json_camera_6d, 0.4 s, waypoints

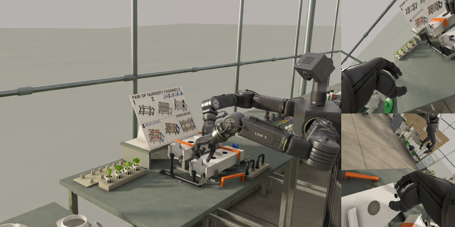R 193 152 1722, -3 97 23, -12 22 -97, 32, tips 12 17 105, 20 62 106, 5 62 106, -8 34 55, -18 33 50. L 123 168 1364, -14 94 31, 85 27 -45, 27, tips 13 -20 104, 20 -59 105, 6 -59 105, -8 -34 55, -18 -33 50. Base. Camera 1545, 2 -97 -24
{"right": {"position": [0.193, 0.152, 1.722], "rotation": [0.993, 0.052, -0.110, -0.119, 0.222, -0.968], "gripper": 0.032, "thumb": [0.012, 0.017, 0.105], "index": [0.020, 0.062, 0.106], "middle": [0.005, 0.062, 0.106], "ring": [-0.008, 0.034, 0.055], "little": [-0.018, 0.033, 0.050]}, "left": {"position": [0.123, 0.168, 1.364], "rotation": [0.511, -0.197, 0.837, 0.848, 0.273, -0.453], "gripper": 0.027, "thumb": [0.013, -0.020, 0.104], "index": [0.020, -0.059, 0.105], "middle": [0.006, -0.059, 0.105], "ring": [-0.008, -0.034, 0.055], "little": [-0.018, -0.033, 0.050]}, "base": [0.000, 0.000, 0.000]}

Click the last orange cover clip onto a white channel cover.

{"right": {"position": [0.286, 0.231, 1.678], "rotation": [0.888, -0.098, 0.449, 0.459, 0.205, -0.864], "gripper": 0.032, "thumb": [0.013, 0.017, 0.105], "index": [0.020, 0.062, 0.106], "middle": [0.005, 0.062, 0.106], "ring": [-0.008, 0.034, 0.055], "little": [-0.017, 0.033, 0.049]}, "left": {"position": [0.123, 0.168, 1.364], "rotation": [0.510, -0.196, 0.837, 0.848, 0.274, -0.453], "gripper": 0.027, "thumb": [0.013, -0.020, 0.104], "index": [0.020, -0.060, 0.105], "middle": [0.006, -0.060, 0.105], "ring": [-0.008, -0.034, 0.056], "little": [-0.017, -0.033, 0.050]}, "base": [0.000, 0.000, 0.000]}
